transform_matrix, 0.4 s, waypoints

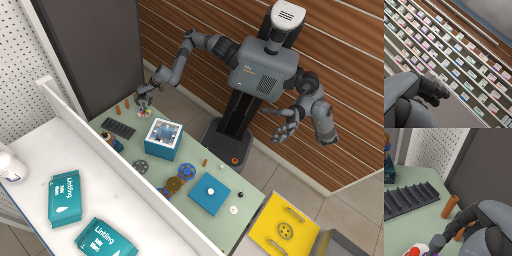R 354 -535 83, 19 7 -98, 42 -91 1, 25, tips 17 18 124, 26 75 125, 6 44 74, -13 40 66. L 485 81 474, 49 -87 -1, -85 -48 -21, 96, tips 17 13 122, 29 -106 123, 6 -107 125, -18 -107 121. Camera 1035 -55 1049, -56 -14 -82, -40 91 12
right matrix: 0.888 0.419 0.191 0.354 0.413 -0.908 0.074 -0.535 0.205 0.013 -0.979 0.083; gripper: 0.025; thumb: 0.017 0.018 0.124; index: 0.026 0.075 0.125; middle: 0.006 0.044 0.074; ring: -0.013 0.040 0.066
left matrix: -0.175 -0.854 0.490 0.485 -0.110 -0.477 -0.872 0.081 0.978 -0.207 -0.010 0.474; gripper: 0.096; thumb: 0.017 0.013 0.122; index: 0.029 -0.106 0.123; middle: 0.006 -0.107 0.125; ring: -0.018 -0.107 0.121

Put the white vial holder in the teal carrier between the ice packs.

right matrix: 0.622 0.772 0.131 0.367 0.760 -0.635 0.136 -0.535 0.188 0.015 -0.982 0.095; middle: 0.006 0.044 0.075
left matrix: -0.175 -0.854 0.490 0.485 -0.110 -0.478 -0.872 0.081 0.978 -0.207 -0.010 0.474
